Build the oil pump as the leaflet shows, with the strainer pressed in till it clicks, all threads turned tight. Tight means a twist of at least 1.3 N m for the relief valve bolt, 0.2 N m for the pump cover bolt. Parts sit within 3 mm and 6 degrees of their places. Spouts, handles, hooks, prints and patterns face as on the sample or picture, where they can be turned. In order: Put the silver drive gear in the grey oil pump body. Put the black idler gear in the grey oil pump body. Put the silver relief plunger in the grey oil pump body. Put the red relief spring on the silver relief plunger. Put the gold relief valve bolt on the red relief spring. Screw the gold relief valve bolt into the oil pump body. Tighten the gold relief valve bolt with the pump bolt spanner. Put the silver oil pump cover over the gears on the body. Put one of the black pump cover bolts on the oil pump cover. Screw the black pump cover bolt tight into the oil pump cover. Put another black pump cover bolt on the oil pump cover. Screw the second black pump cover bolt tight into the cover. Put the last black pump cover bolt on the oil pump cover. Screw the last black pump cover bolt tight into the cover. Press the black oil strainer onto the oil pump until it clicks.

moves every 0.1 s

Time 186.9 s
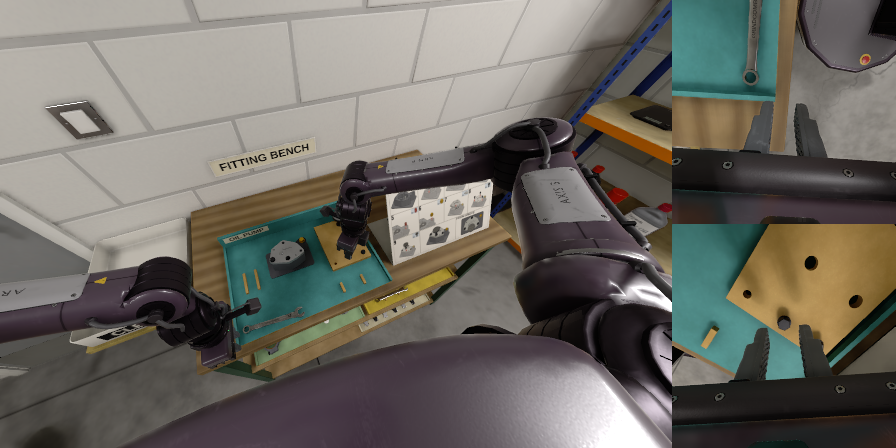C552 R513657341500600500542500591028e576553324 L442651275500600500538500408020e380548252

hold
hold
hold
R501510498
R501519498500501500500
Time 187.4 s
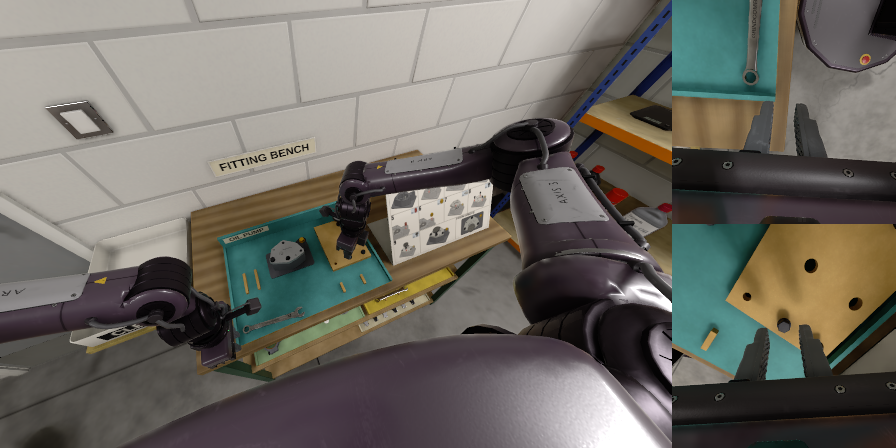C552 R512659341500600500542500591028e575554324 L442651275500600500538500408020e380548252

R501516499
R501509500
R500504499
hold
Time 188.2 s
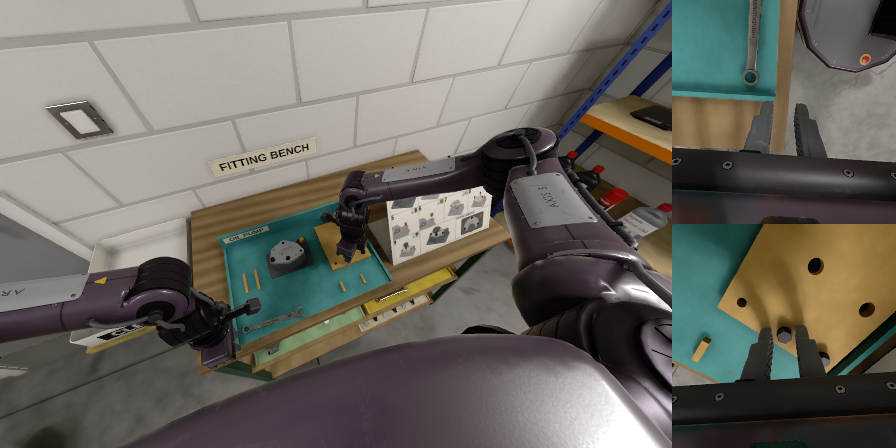C552 R513664341500600500542500591014e574557324 L442651275500600500538500408020e380548252

hold
hold
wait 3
R500491499
R499480499
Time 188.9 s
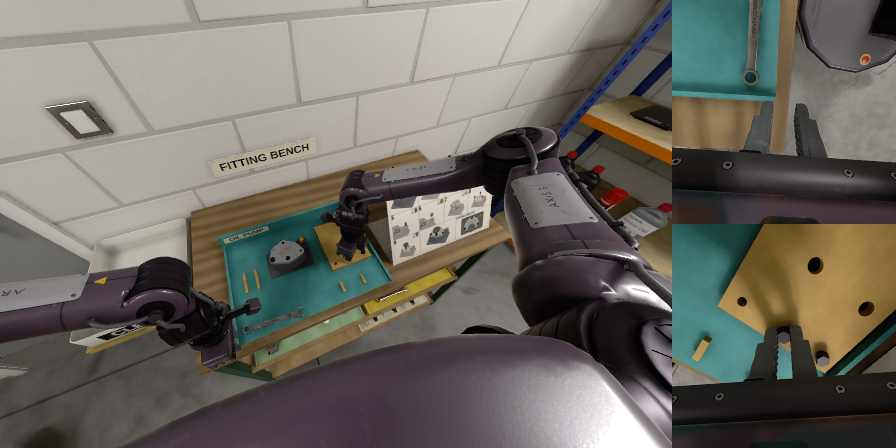C552 R513664341500600500542501591011e575556324 L442651275500600500538500408020e380548252

R497470500500499500500
R492463501500497500500
R478465502500494500500e483481505
R464471504500490499500
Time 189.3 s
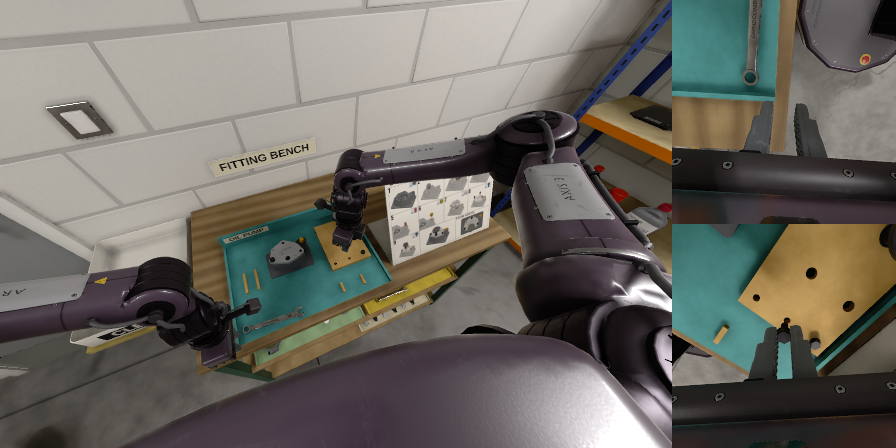C552 R509650342499600500539500592011e573549324 L442651275500600500538500408020e380548252

R455483506500486499500
R450494507500485500500
R449499507500485500500
R449500506501484501500
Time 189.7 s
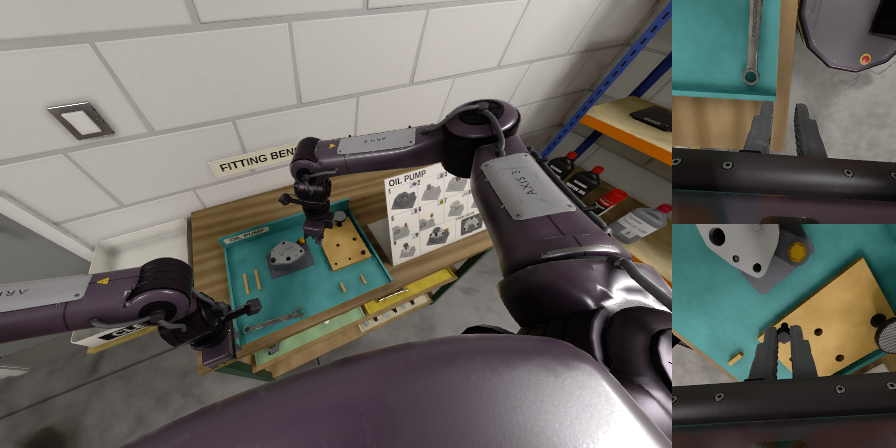C552 R489645345500600499519501598011e552548326 L442652275500600500538500408020e381548253

R450499506501484501500e446501493
R452500507500485500500e443501489
R458501506500487500500e448504486
R466504504501490501500
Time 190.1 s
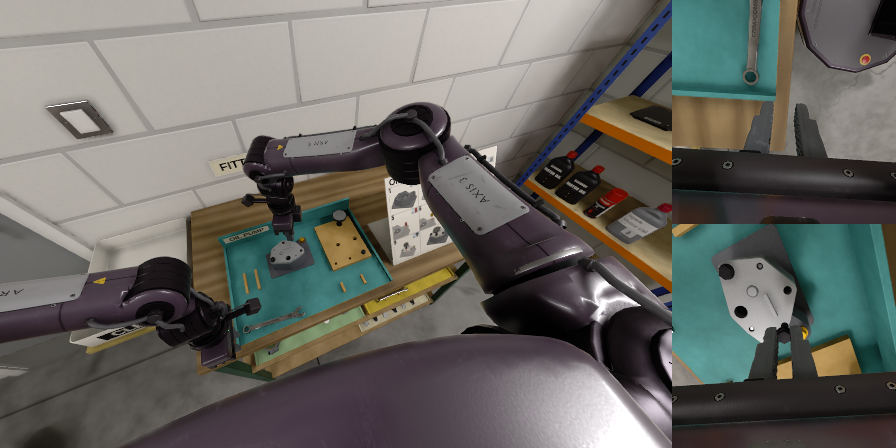C552 R465644348501600499493501600011e529548322 L442651275500600500538500408020e381548252

R480507502501494501500
R492507501501497501500
R500504501
hold
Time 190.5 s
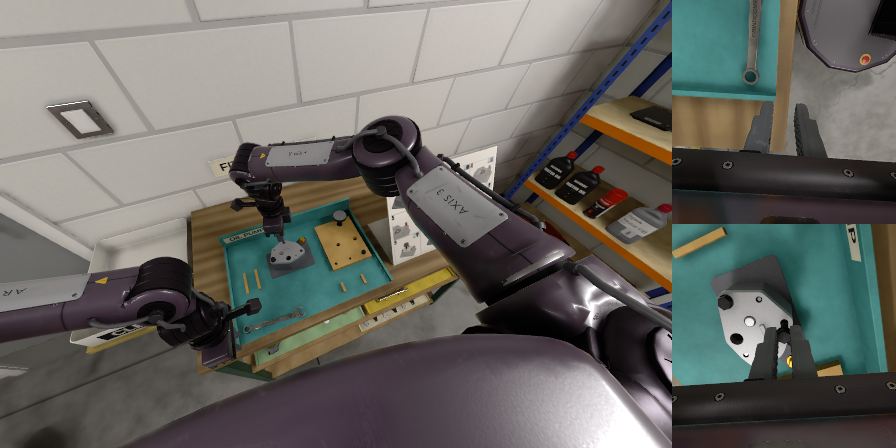C552 R458647349500600500487500599011e522551319 L442651275500600500538500408020e381548253

hold
hold
hold
hold
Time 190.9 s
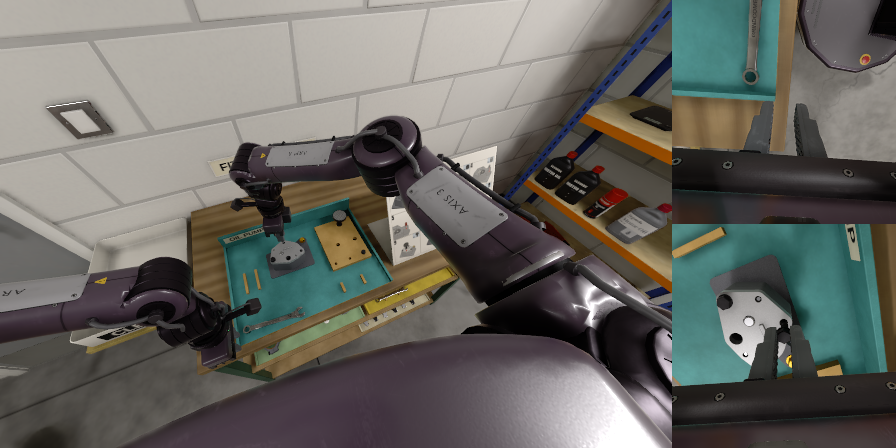C552 R458647349500600500487500599011e522551319 L442651275500600500538500408020e381548252

R502500498
R503500498
hold
hold
hold
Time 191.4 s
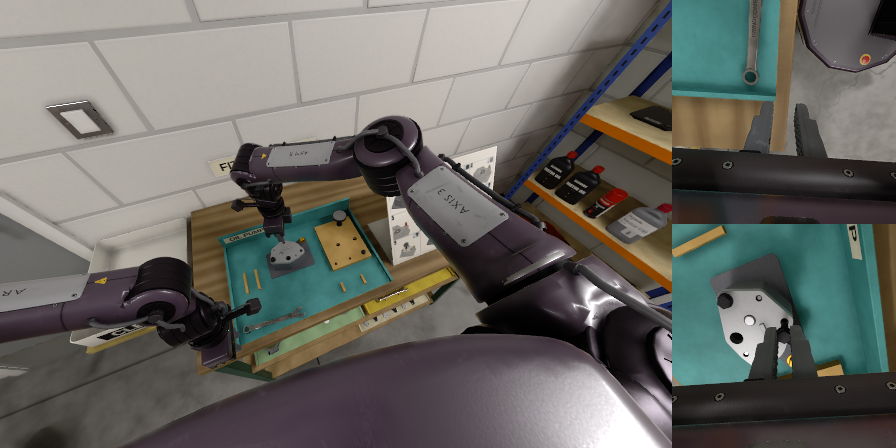C552 R459648349500600500487500599011e522551319 L442651275500600500538500408020e381548252

R501500499
R501503499499501500500
R502505499
R502504499500501500500
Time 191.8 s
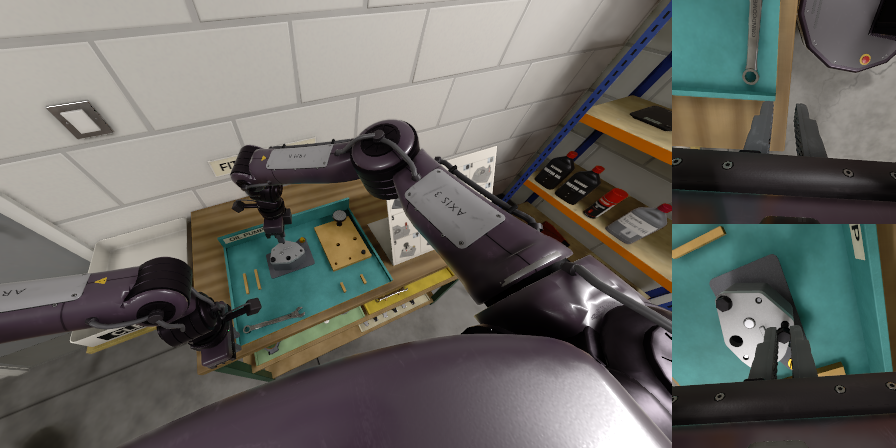C552 R459649349500600499488501599011e521552319 L442651275500600500538500408020e381548252

R502504500
R501505499
R501505499
R502504499
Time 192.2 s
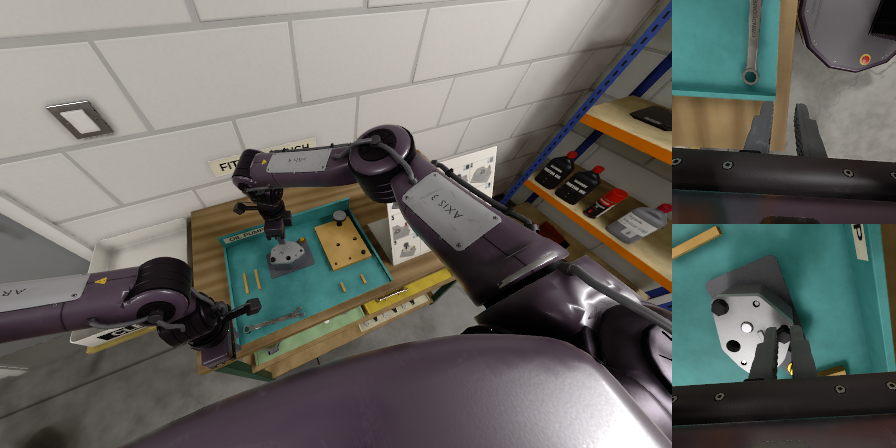C552 R458652349500600499489501599011e521554318 L442651275500600500538500408020e381548252

R502504499
R502503499
R502502499
hold
hold
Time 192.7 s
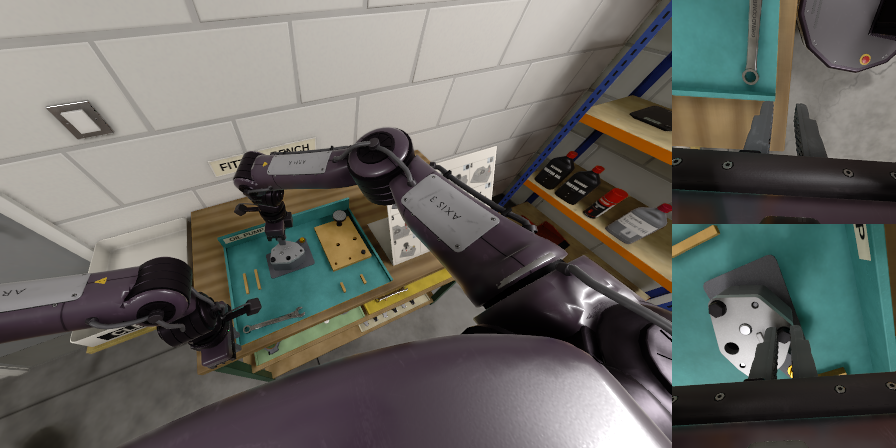C552 R459653349500600499489501599011e520555318 L442651275500600500538500408020e381548253

R501500499501519500500
R501500499501538500500
R501500499500544500500
R501500499500544500500
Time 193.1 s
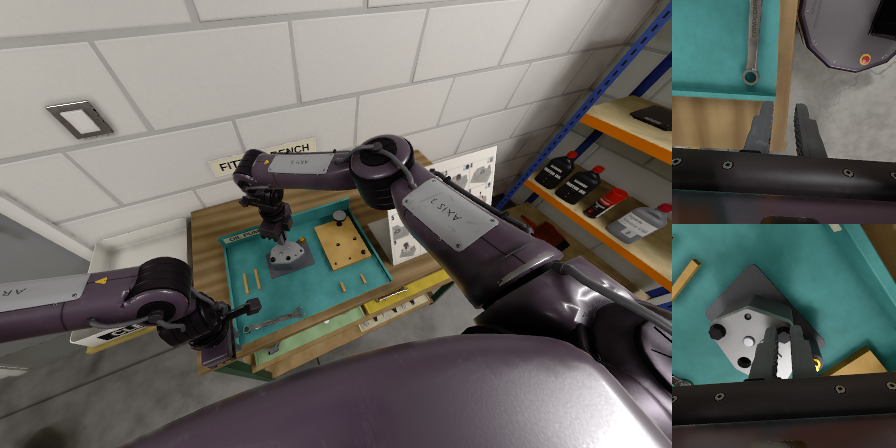C552 R458653349500600499533500594011e521558318 L442651275500600500538500408020e381548252

R501500499500544500500e497506498
R501500499500545500500e497501498
R501500499500545500500e497500498
R501500499500541500510
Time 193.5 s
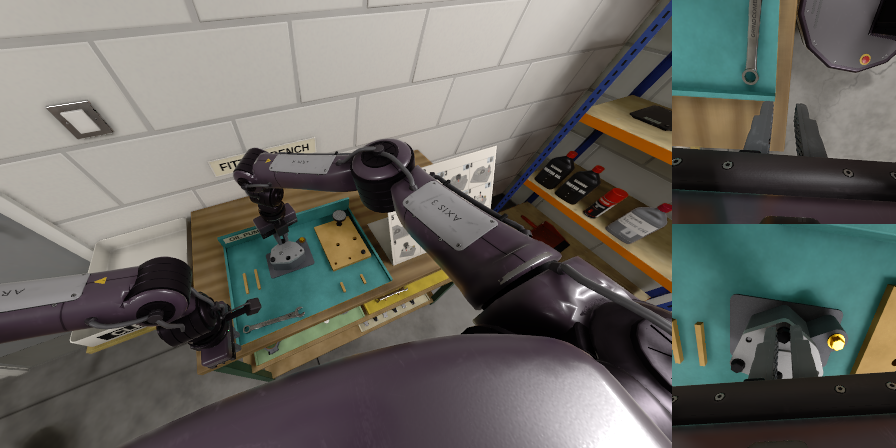C552 R458653349500600500585500552011e521559318 L442651275500600500538500408020e381548253

R501500499500525500509
R501500499500509500500
hold
hold
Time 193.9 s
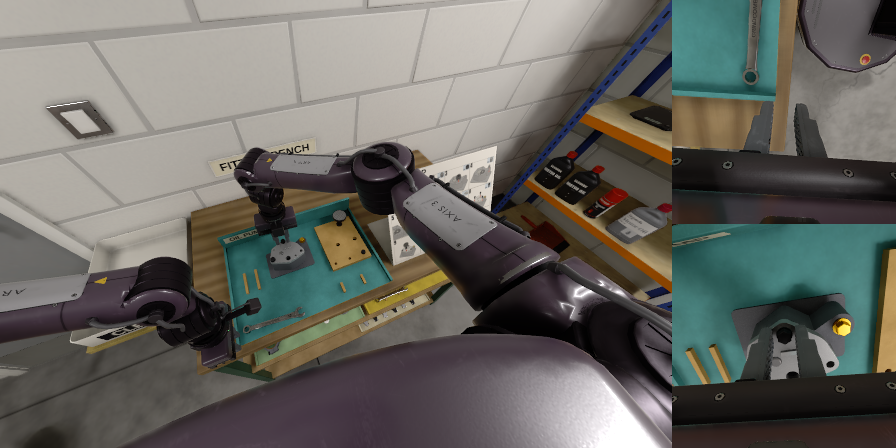C552 R458653349500600500595500531020e521560318 L442651275500600500538500408020e381548252

hold
hold
hold
hold
R502499499500477500500
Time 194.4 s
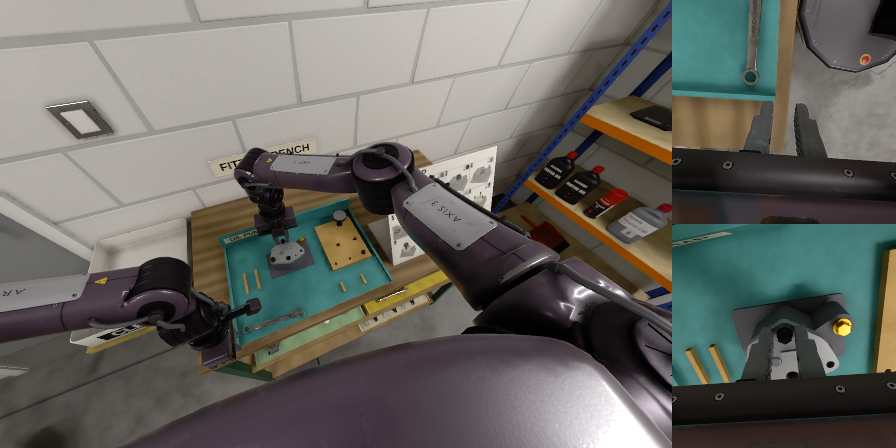C552 R458653349500600500593500536020e521560318 L442651275500600500538500408020e381548252

R502499499500455500500e494489498
R501498498500449500500
R501498499500448500500
R501499499500448501500
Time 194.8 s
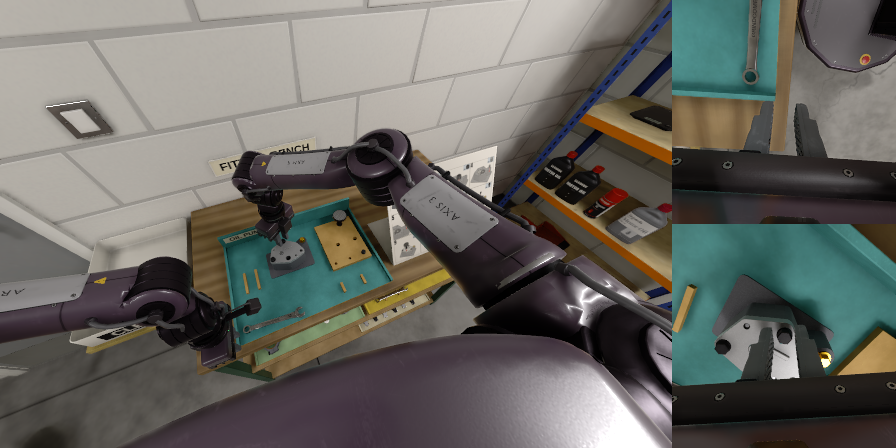C552 R458653349500600500548500588020e520555318 L442651275500600500538500408020e381548252

R502499499500448501500
R502499499500448500500
R502500499500449500500
R502499499500448501500e497497500
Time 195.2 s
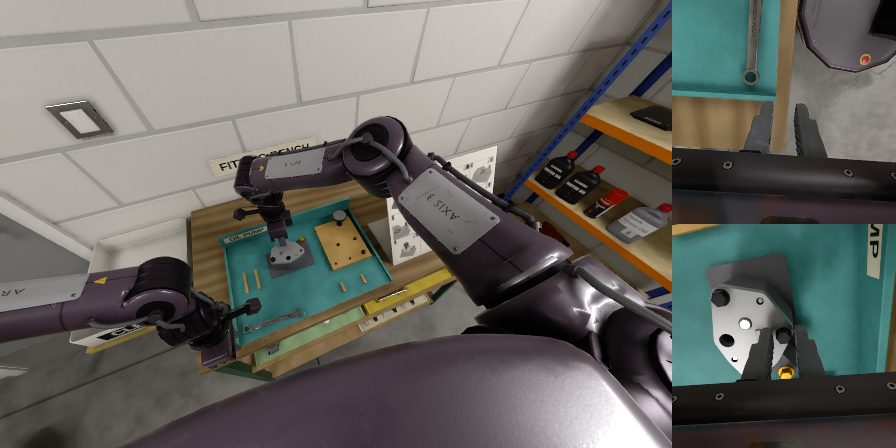C552 R459653349500600499461501592020e519551317 L442651275500600500538500408020e381548252

R501499499500448501500e498502499
R502499499501448500500e498504499
R502499499501448500500e498504499
R501499499500448500500e498502499
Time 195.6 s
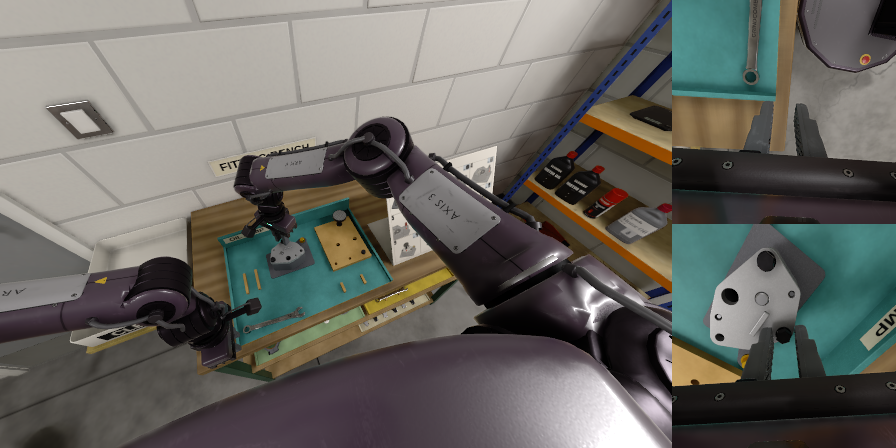C552 R458653349500600500407500536020e519551317 L442651275500600500538500408020e381548252

R502500499500448500500e497501498 Le499501500
R501499498500448501500e498501500
R501498499500448501500e498501500
R502501499500448500500e496504498
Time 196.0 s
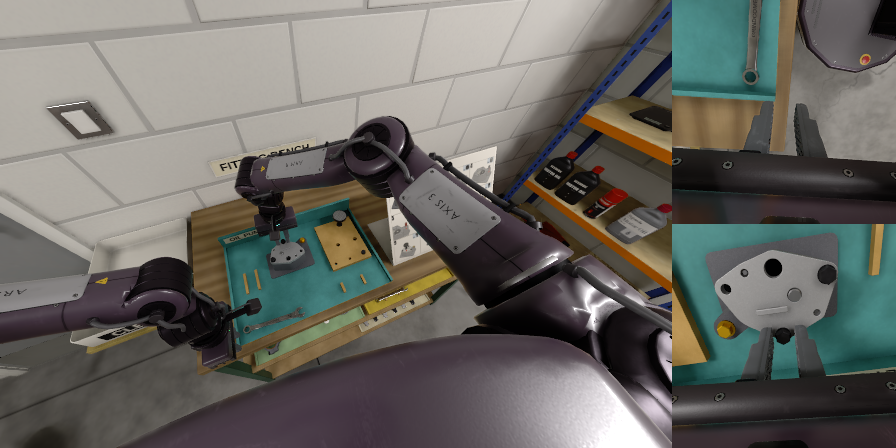C552 R458653349500600500410500457020e519550318 L442652275500600500538500408020e381548253

R502499499500448500500e497502498
R501498499500448500500e496501498
R501499499500448500500e497504499
R502499499500448501500 Le501499502
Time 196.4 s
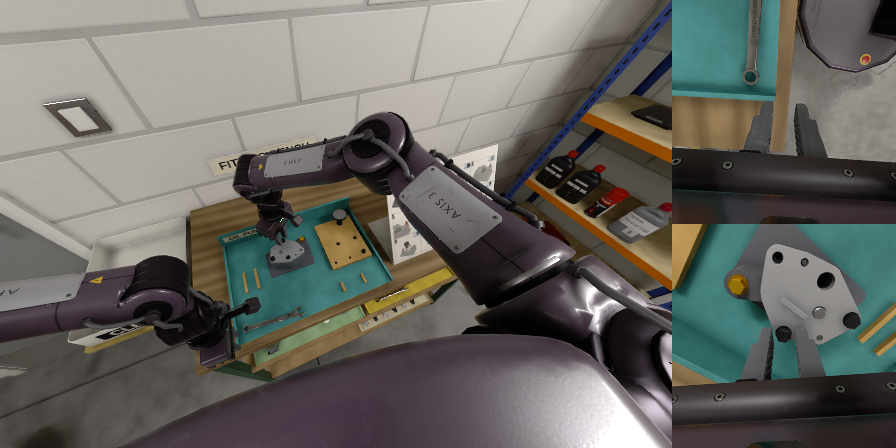C552 R458652349500600500459500409020e519549317 L442650275500600500538500407020e381547252

R502499499500448501500e499501499
R501498500500448500500e498505499
R503502498500448500500e498505499 Le500500500
R501498499500448500500e497503499
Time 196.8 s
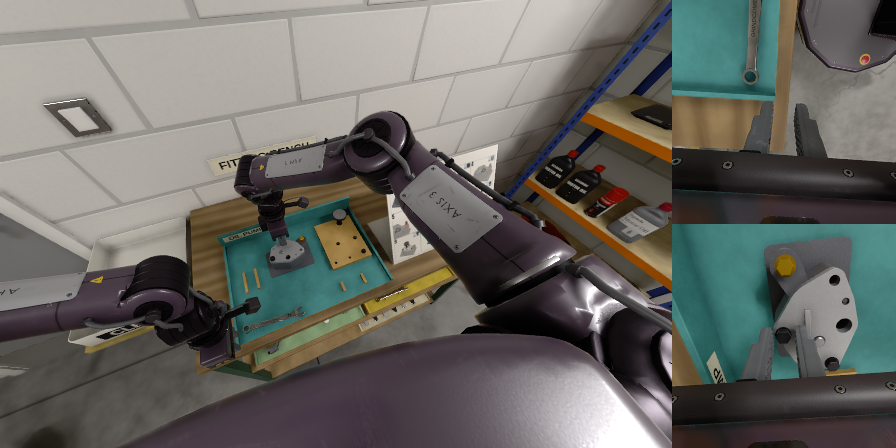C553 R458652349500600500537500407020e519549317 L442650274500600500538500408020e381547252

R501498500500451500500
R502501498500470500500
R501497499500490501500
hold
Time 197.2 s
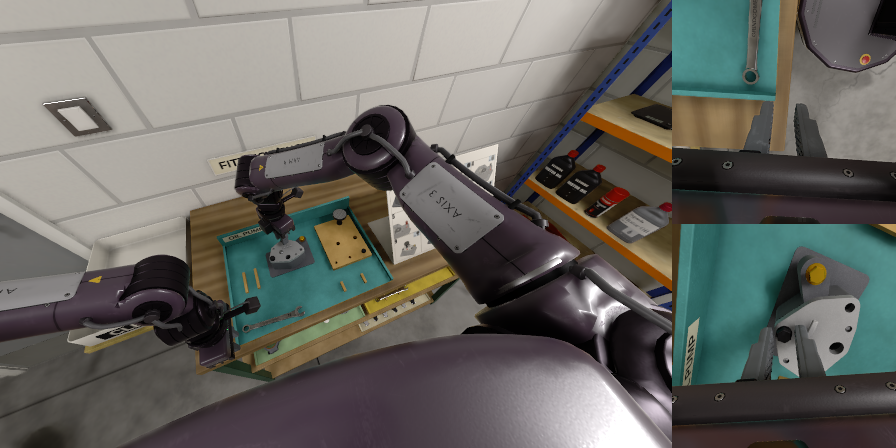C552 R458651349500600499575500434020e519547317 L442650275500600500538500408020e381547252

R502500499500500500480
hold
R501499499
hold
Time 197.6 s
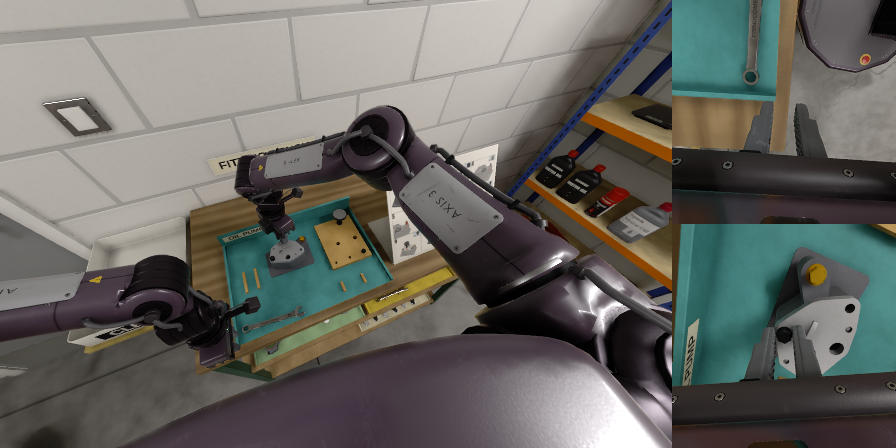C552 R458651349500600499575499434012e518547317 L442650275500600500538500408020e381547252

hold
hold
R501499499500504500500
R501499499500523500500
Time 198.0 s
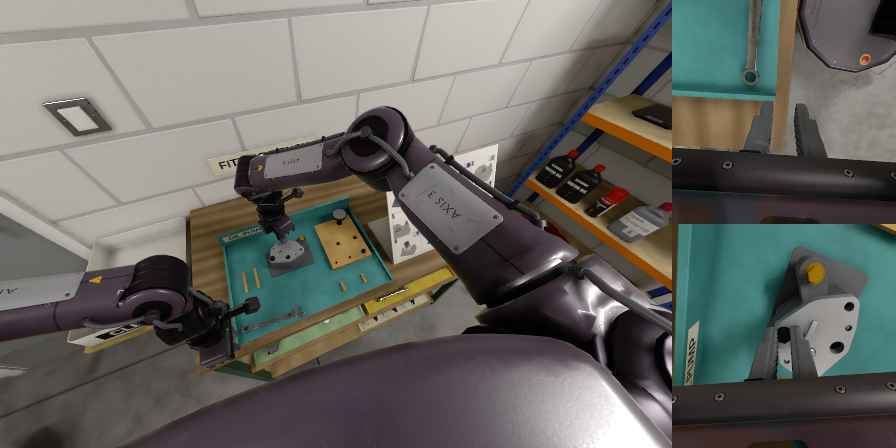C552 R458651349500600499573499432011e518547317 L442650275500600500538500408020e381547252

R501499499501542500500
R501499499500551500500
R501499499500552500500
R502499499500552500500
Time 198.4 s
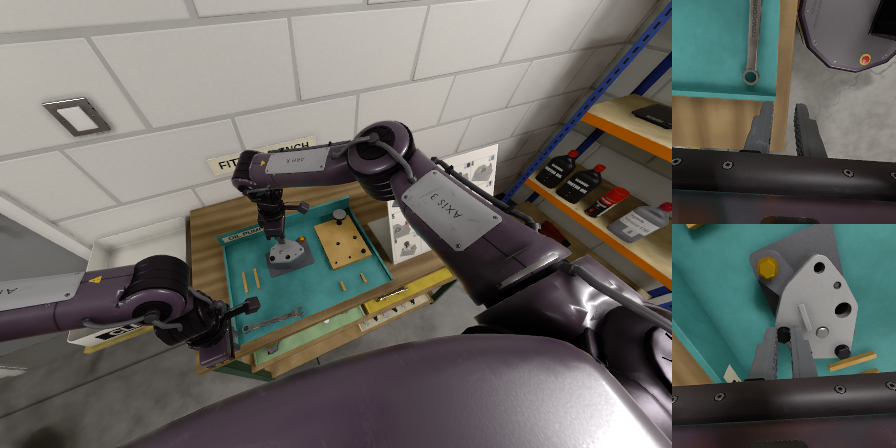C552 R458651349500600500501500400011e520552318 L442650275500600500538500408020e381547252

R502499499500552500500
R502499499500552500500
R502499499500552500500e496508498
R501499499500552500500
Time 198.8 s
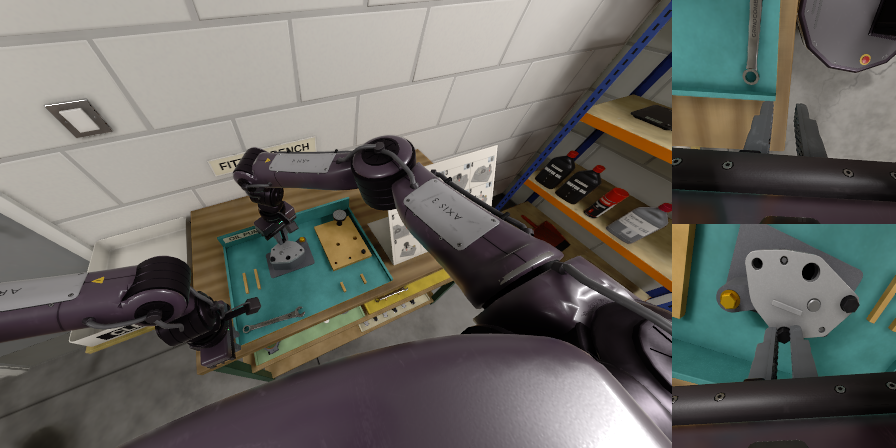C552 R458652349500600500436500423011e522558318 L442651275500600500538500408020e381547252

R501499498500552500500e495503498
R501499498500552500500e495500499
R501499498500552500500e495500499
R501499498500552500500e496501498
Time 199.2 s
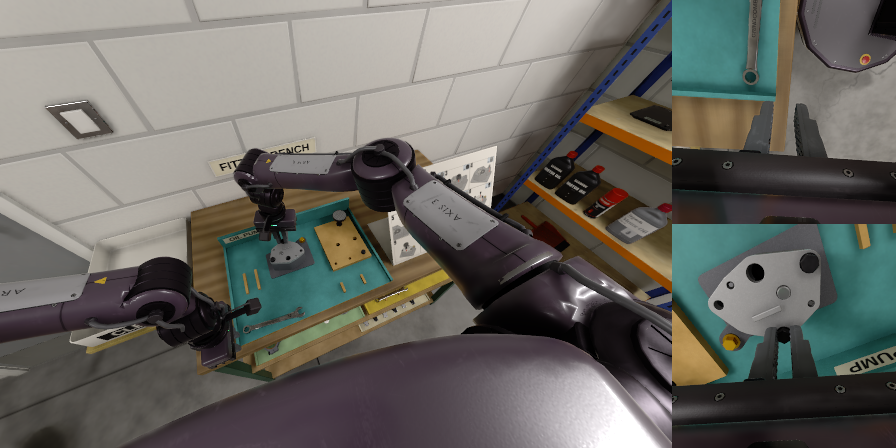C552 R458653349500600500400500494011e521559318 L442651274500600500538500408020e381548252

R501499498500552500500e496502498
R501499498499552500500e495502498
R501499498499552500500e494502498
R501499498500552500500e496502498
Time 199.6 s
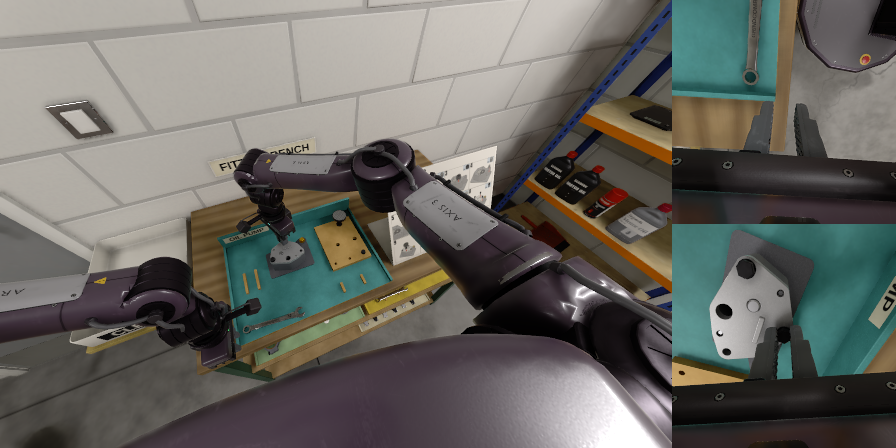C552 R458653349500600500433500575011e521559318 L442651275500600500538500408020e381548252

R501499498500552500500e494501499
R501499499499552500500
R501499499499552500500e496503497
R501499499500552500500e495498498
